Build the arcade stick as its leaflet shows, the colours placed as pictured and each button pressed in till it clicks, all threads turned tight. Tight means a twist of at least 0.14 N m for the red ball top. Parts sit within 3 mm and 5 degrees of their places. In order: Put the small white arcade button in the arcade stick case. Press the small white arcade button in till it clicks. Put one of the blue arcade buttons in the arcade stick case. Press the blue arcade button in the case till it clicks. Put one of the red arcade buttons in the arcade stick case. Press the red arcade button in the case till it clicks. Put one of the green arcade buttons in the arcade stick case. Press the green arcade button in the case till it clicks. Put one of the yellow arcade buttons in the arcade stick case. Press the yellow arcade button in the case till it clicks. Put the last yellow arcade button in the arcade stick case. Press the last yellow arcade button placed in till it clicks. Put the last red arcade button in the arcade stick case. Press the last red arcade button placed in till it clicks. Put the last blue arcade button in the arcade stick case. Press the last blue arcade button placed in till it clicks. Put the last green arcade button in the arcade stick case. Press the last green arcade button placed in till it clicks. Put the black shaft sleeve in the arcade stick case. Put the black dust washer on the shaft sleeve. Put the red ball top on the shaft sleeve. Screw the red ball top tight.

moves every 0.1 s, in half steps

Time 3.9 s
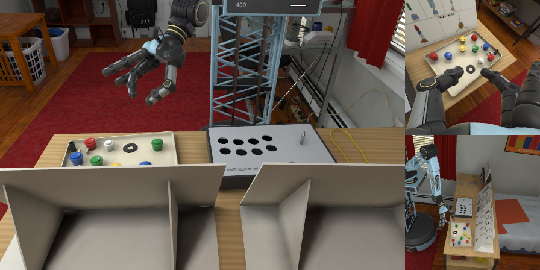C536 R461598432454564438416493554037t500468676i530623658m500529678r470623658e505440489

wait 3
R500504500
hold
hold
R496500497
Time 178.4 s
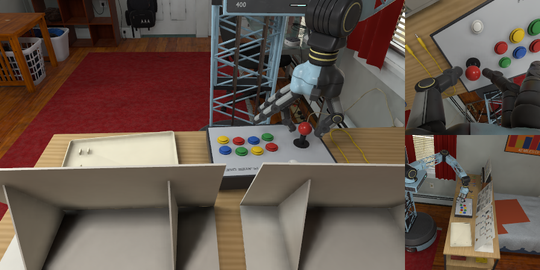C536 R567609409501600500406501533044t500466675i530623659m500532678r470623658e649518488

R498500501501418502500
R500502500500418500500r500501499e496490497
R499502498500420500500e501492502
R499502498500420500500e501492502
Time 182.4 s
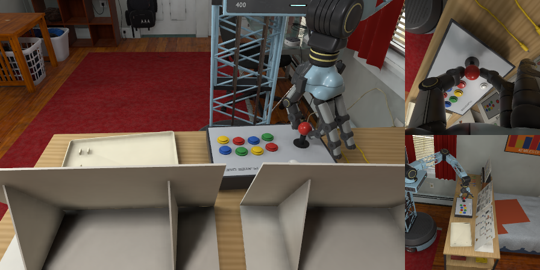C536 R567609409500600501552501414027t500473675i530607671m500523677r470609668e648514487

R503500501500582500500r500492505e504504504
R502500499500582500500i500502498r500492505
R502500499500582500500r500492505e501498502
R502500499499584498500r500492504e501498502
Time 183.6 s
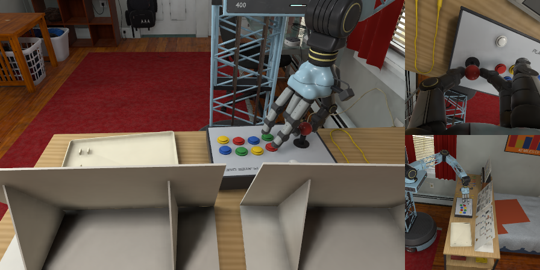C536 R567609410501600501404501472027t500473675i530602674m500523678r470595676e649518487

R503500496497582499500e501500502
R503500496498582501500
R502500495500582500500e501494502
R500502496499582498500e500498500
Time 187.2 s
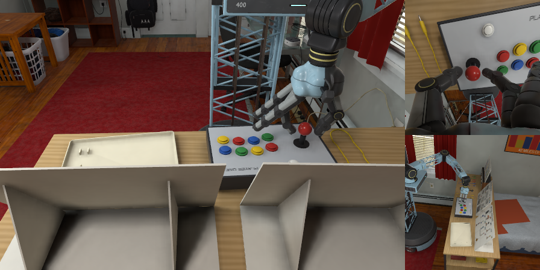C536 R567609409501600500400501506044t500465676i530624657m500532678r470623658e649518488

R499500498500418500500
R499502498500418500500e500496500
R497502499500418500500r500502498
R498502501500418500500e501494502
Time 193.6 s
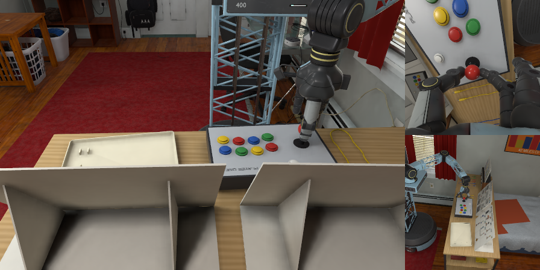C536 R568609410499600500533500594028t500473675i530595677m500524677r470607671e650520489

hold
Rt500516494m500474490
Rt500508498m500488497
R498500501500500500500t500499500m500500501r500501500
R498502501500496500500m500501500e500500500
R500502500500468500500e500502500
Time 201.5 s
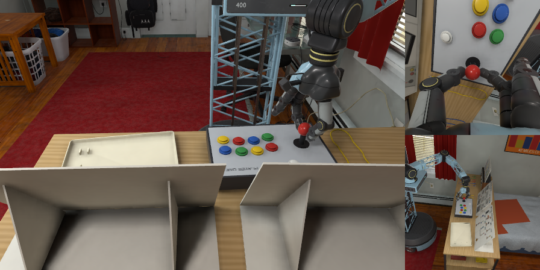C536 R568609410500600500475501597027t500473675i530602674m500524678r470596675e650520488

R501500497500582500500e501496502
R499502498499582498500e500500500
R500500500498566501500
R500500500498534501500
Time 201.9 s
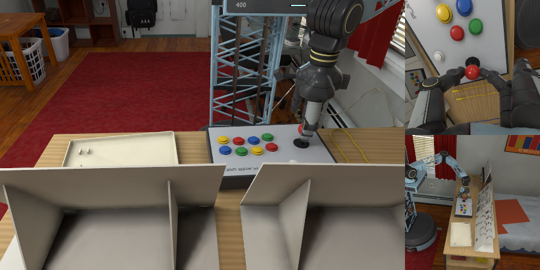C536 R568609409500600500531500595027t500473675i530602674m500523678r470596675e650521489

hold
hold
R500500500500500500500
hold
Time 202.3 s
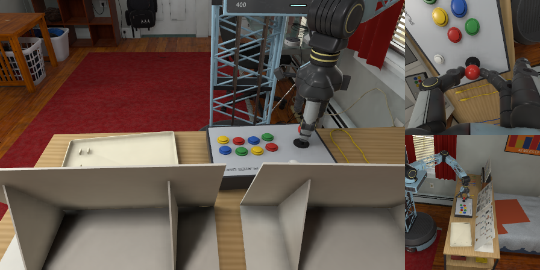C536 R568609409500600500535500594027t500473675i530602674m500523678r470596675e650520489

Rt500510497i500504498m500484495
Rt500501500i500501500m500498500
Rt500499500m500501500
R500502500500502500500
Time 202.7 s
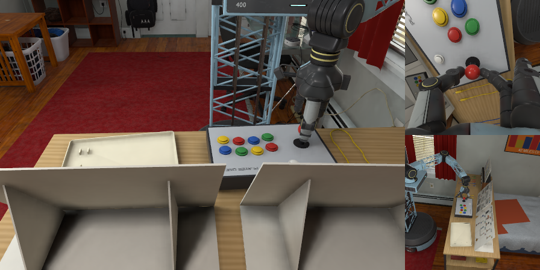C536 R568609409500600500535500594031t500471676i530601674m500525678r470596675e650520489

R500502500500488500500t500500499m500500499
R500502500500454500500t500499500m500500499e501494502
R498502501500428500500t500496500i500506497m500505500r500505498e500500500
R498502501500418500500t500494500i500508495m500507500r500515492
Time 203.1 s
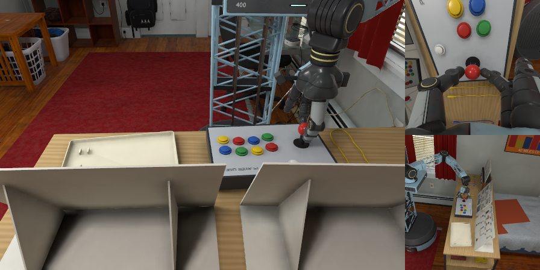C536 R568609410500600500499500600036t500469676i530603673m500528678r470599674e650520489

R497502499500418500500t500495500i500512492r500517490e500492500
R500502500500418500500t500498500i500516488m500503500r500516490
R500502500500418500500r500514490e501494502
R500502500500418500500i500511491m500499500r500511492
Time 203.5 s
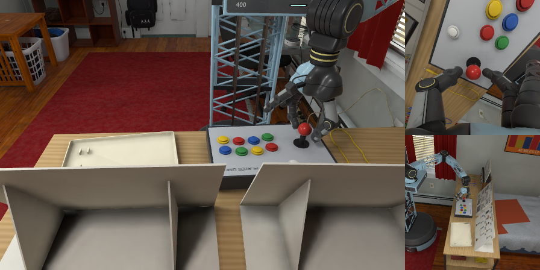C536 R568609409500600500442500582044t500466676i530619662m500533678r470619662e649519488

R498502501500418500500i500507494r500507494e501492502
R500500500500418500500e500496500
R500502500500418500500r500502498
R499502498500418500500i500502498e500494500
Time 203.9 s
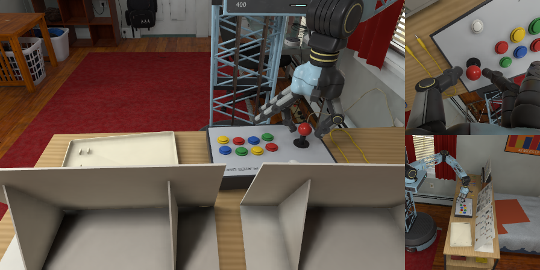C536 R568609409501600500406501534043t500466676i530622659m500532678r470622659e649519488

R497502499500418500500i500503497
R498502501500418500500e501492502
R500502500500418500500
R500502500498418501500e501496502
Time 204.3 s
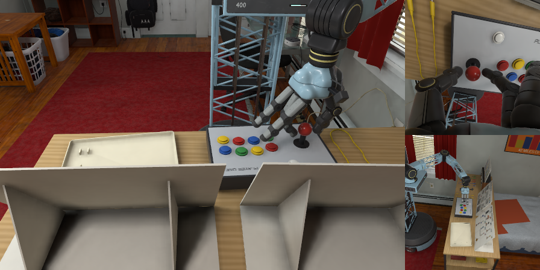C536 R568609409501600500403501474043t500466676i530622659m500532678r470622659e649518488

R500500500500420500500
R498502501501420502500e501494502
R497502499500418500500e501492502
R498502501500418500500e501494502
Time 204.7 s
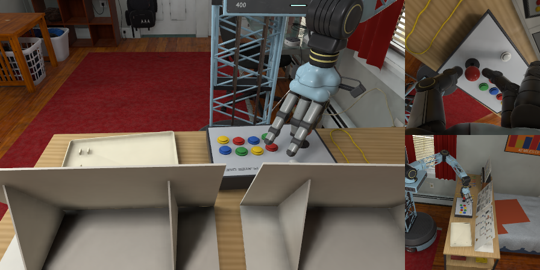C536 R567609409501600500435501424043t500466676i530622659m500532678r470622659e649518488

R500500500500418500500e501492502
R500502500500418500500
R499502498500418500500e501490502
R497502499500418500500
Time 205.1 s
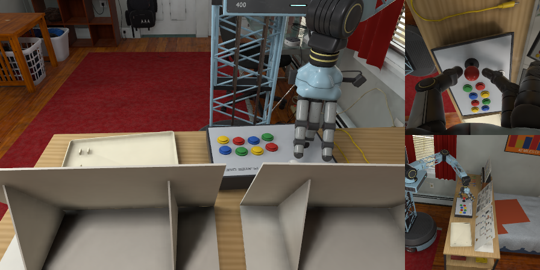C536 R567609409501600500490500400043t500466676i530622659m500532678r470622659e648517487

R498502501501418502500e501494502
R500502500501420502500
R500504500501420502500e501496502
R500502500500418500500e501496502
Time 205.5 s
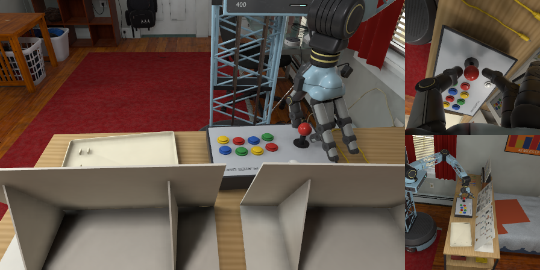C536 R567609409500600501548501412043t500466676i530622659m500532678r470622659e648516487

R498502501500418500500
R498502501500418500500e502486504
R498502501500418500500e502490504
R500502500500418500500
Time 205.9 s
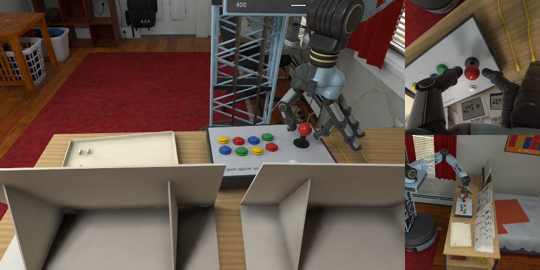C536 R567609409500600500590500456043t500466676i530622659m500532678r470622659e648515487

R500502500501418502500e498486501
R499500498501420502500e502492504
R500502500500440500500
R500502500500472500500
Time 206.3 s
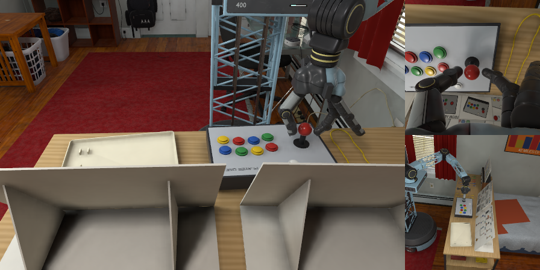C536 R567609409500600500600500504043t500466676i530622659m500532678r470622659e648513487

hold
R500502500500500500500
hold
Ri500503497
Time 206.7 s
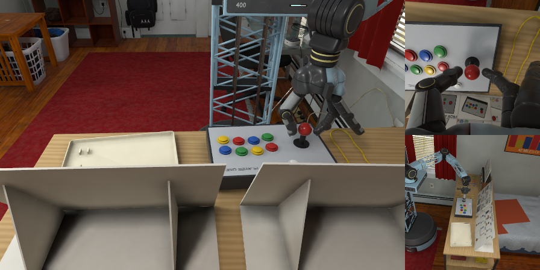C536 R567609409499600500600501505043t500466676i530622659m500532678r470622659e648513487

Rt500503500m500497500
R500502500500502500500t500507500m500493500
Rt500510500i500503497m500490500
R498500501500502500500t500511500m500489500
R500500500500522500500t500499500m500493500e504502504
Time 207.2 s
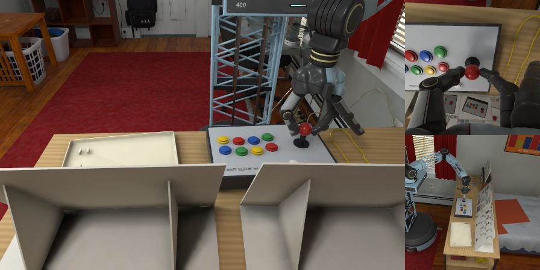C536 R567609409499600500600501504029t500472676i530621660m500525678r470622659e648513487

R500502500500554500500t500506498i500502498m500490496r500501499
R500504500500576500500t500513495i500498501m500479491r500497503e504506503
R498502501499582498500t500520493i500495504m500474488r500493506
R500502500499582498500t500519493i500493505r500491507e500502500
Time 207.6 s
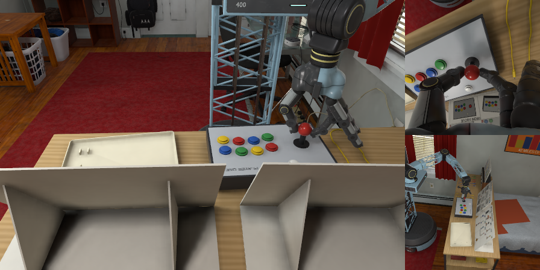C536 R567609409499600501590501457027t500472676i530615665m500523678r470619662e648514487

R500500500500582500500t500521492i500495504m500473488r500491506
R500500500500582500500t500520493i500497502r500493505e504504504
R503500501499582498500r500493505
R503500501499584498500r500492505e501498502
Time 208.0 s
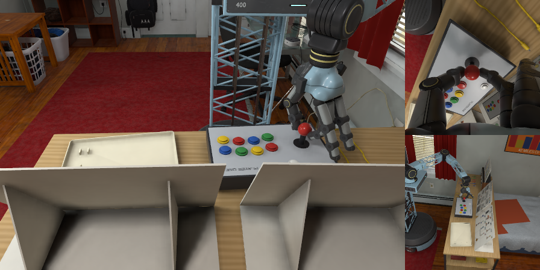C536 R567609409500600501550501413027t500473676i530607671m500523678r470610669e648516487

R503500501500584500500i500501499r500496502e501500502
R503500501500584500500e504504504
R502500499499584498500r500498501
R504500498499586498500m500472488r500495502e501496502
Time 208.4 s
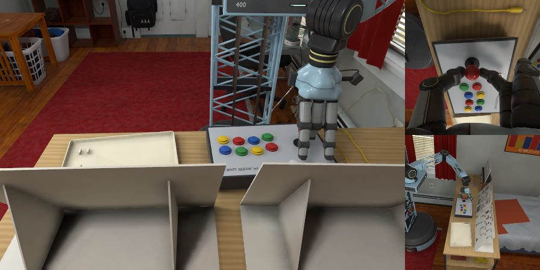C536 R567609409500600501489501401027t500473676i530603673m500523678r470604672e648517487

R504500498499586498500e501500502
R504500498500584500500r500496502e501500502
R504500498500584500500r500495502e501496502
R504500498499584498500e501496502
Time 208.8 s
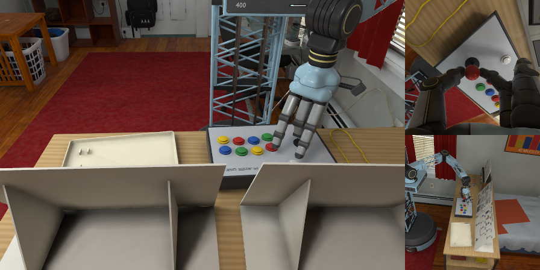C536 R567609410500600501433501426027t500473675i530603674m500523678r470598675e648518487

R504500498499582498500e501496502
R504500498499582498500e501496502
R505500497500582500500e505498506
R504500496500582500500e505496506
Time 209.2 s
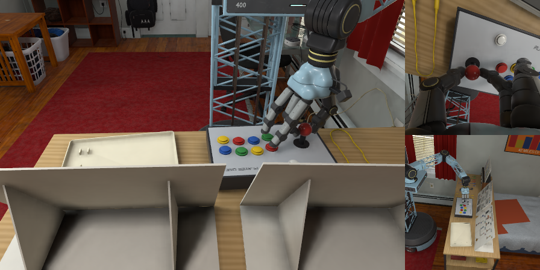C536 R567609410500600500403501478027t500474675i530603674m500523678r470595676e649519488

R503500496499582498500e501494502
R503500496499582498500e501494502
R503500496499580498500e501496502
R503500496500580500500e501496502
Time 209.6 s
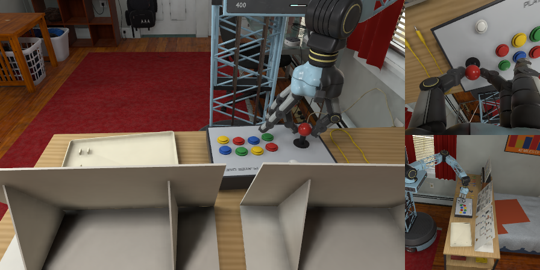C536 R567609410501600500407501537027t500474675i530603674m500524678r470595676e649519488

R503500496500582500500e501496502
R501500497497582499500e501498502
R501500497497582499500
R501500497500582500500e501494502
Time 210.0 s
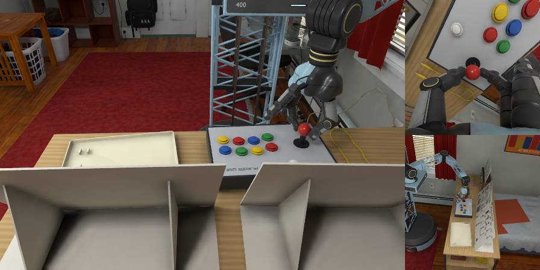C536 R568609410500600499445501583027t500474675i530603674m500524678r470595676e650519488

R501500497500582500500e501498502
R502500499499580498500e501498502
R502500499499566498500
R500500500500544500500e501494502
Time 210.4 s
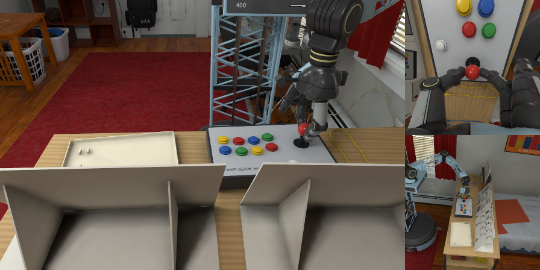C536 R568609410500600500498500600027t500474675i530603674m500524678r470595676e649520488

R500500500498530501500
R500500500498528501500e501500502
R500500500499528498500
R500500500500528500500
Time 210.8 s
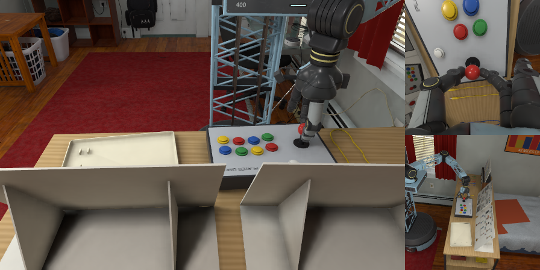C536 R568609410500600500518500598027t500474676i530603674m500524678r470595676e650520489

R500500500500528500500e501494502
R498500501500530500500
R496500502500522500500
hold
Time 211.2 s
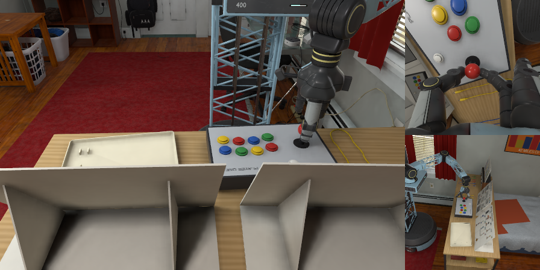C536 R568609409500600500535500594026t500474675i530603674m500523678r470595676e650520489

R495500503
hold
Rt500517494m500475490
Rt500508498i500502499m500488496
R495500503500504500500t500499500i500501500m500499500
Rm500501500
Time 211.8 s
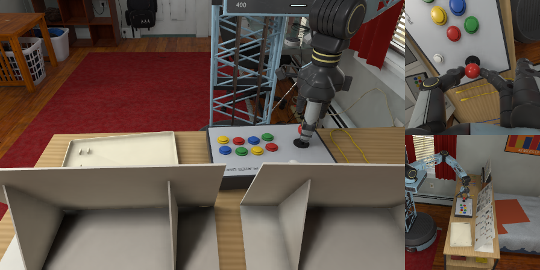C536 R568609409499600500537500593029t500472676i530603673m500524678r470595676e650520489

Rt500499500
R495486503500502500500i500499501e501492502
R496466502t500499500i500501499m500502500r500504498e503480505
R496442511496500500500t500495499i500506496m500505499r500508496e508462516
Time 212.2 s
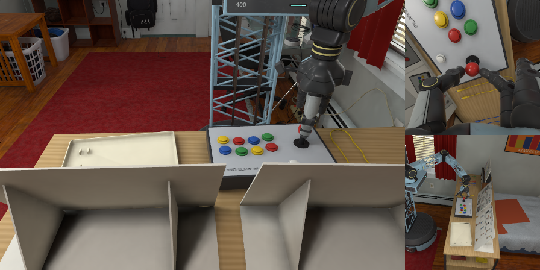C536 R568604410499600499538501593032t500471676i530603673m500526678r470597675e650519489

R497424521493500499500t500491500i500513491m500509500r500516491e513448527
R496422545486500498500t500489500i500514490m500511500r500516490e526444547
R492430564477498498500i500513490r500515490e536444567
R491438576472498498500t500496500i500510492r500511492e539448577
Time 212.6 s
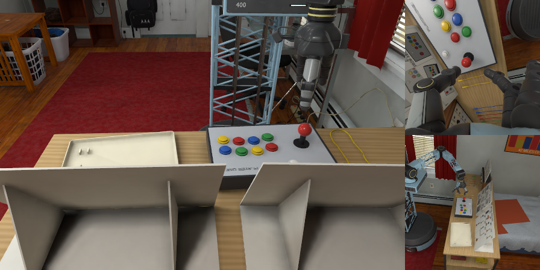C536 R567588420501599486537513592053t500461676i530619662m500537678r470615664e655509498

R492442578474500497500t500498500i500507494r500508494e533452575
R492452564479500497500r500506496e524460562
R494464550483500497500i500502498r500505497e517470547
R496480529491500500500r500503498
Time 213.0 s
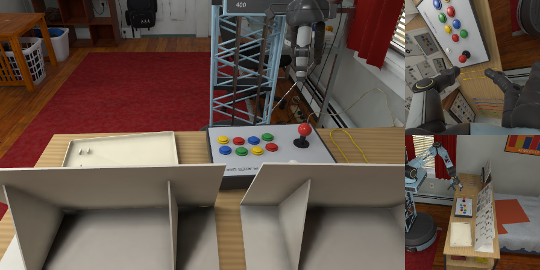C536 R565578432503595470538526589055t500460676i530624657m500538678r470624658e661501511

hold
R498502501500500500500r500501499
hold
hold
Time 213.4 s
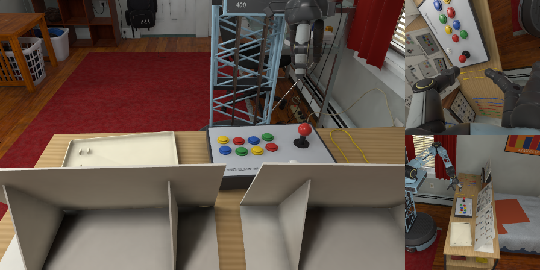C536 R565578432503595470537527589055t500460676i530624657m500538678r470625657e661500513

hold
hold
hold
R500502500
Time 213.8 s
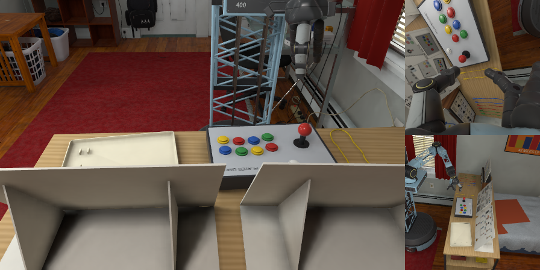C536 R565578432503595470537527589055t500460676i530624657m500538678r470625657e661500513

hold
hold
hold
hold
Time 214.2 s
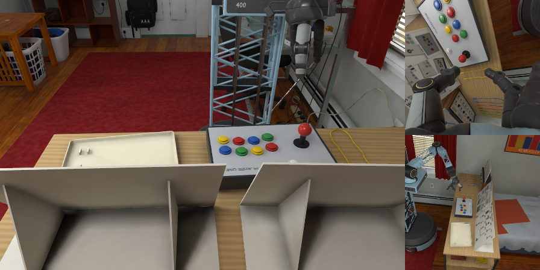C536 R565578432503595470537527589055t500460676i530624657m500538678r470625657e661500513

done
